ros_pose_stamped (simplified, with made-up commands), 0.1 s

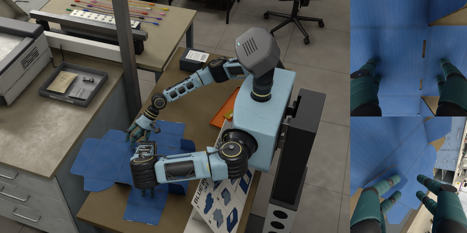R 585 -2 62, 32 66 -68, 30 61 73, 30, tips 18 -23 131, 19 23 131, -19 23 131, -19 -23 131. L 434 135 15, 0 0 -100, -17 99 0, 112, tips 19 66 131, 19 -66 131, -19 -65 131, -19 66 131. Base. Camera -106 1017 1491, 29 -62 -72, -92 -39 -4
right_pose: {position: {x: 0.5853, y: -0.0021, z: 0.0620}, orientation: {x: 0.205, y: 0.894, z: 0.388, w: 0.089}}
right_gripper: {position: 0.0297}
right_thumb: {thumb_x: 0.0182, thumb_y: -0.0227, thumb_z: 0.1309}
right_index: {index_x: 0.0186, index_y: 0.0232, index_z: 0.1313}
right_middle: {middle_x: -0.0186, middle_y: 0.0231, middle_z: 0.1309}
right_ring: {ring_x: -0.0186, ring_y: -0.0227, ring_z: 0.1309}
left_pose: {position: {x: 0.4341, y: 0.1354, z: 0.0151}, orientation: {x: 0.084, y: -0.996, z: 0.000, w: 0.002}}
left_gripper: {position: 0.1117}
left_thumb: {thumb_x: 0.0193, thumb_y: 0.0662, thumb_z: 0.1307}
left_index: {index_x: 0.0186, index_y: -0.0656, index_z: 0.1312}
left_middle: {middle_x: -0.0186, middle_y: -0.0653, middle_z: 0.1305}
left_ring: {ring_x: -0.0186, ring_y: 0.0662, ring_z: 0.1306}
base: {forward: 0.0000, left: 0.0000, turn_left: 0.000}

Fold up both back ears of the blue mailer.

right_pose: {position: {x: 0.5941, y: -0.0500, z: 0.0852}, orientation: {x: 0.217, y: 0.891, z: 0.387, w: 0.093}}
right_gripper: {position: 0.0302}
right_thumb: {thumb_x: 0.0182, thumb_y: -0.0233, thumb_z: 0.1309}
right_index: {index_x: 0.0186, index_y: 0.0236, index_z: 0.1312}
right_middle: {middle_x: -0.0186, middle_y: 0.0235, middle_z: 0.1312}
right_ring: {ring_x: -0.0186, ring_y: -0.0240, ring_z: 0.1314}
left_pose: {position: {x: 0.4443, y: 0.1106, z: 0.0135}, orientation: {x: 0.066, y: -0.998, z: 0.000, w: 0.002}}
left_thumb: {thumb_x: 0.0182, thumb_y: 0.0661, thumb_z: 0.1308}
left_index: {index_x: 0.0186, index_y: -0.0660, index_z: 0.1311}
left_middle: {middle_x: -0.0186, middle_y: -0.0655, middle_z: 0.1300}
left_ring: {ring_x: -0.0186, ring_y: 0.0644, ring_z: 0.1312}
base: {forward: 0.0000, left: -0.0001, turn_left: 0.000}
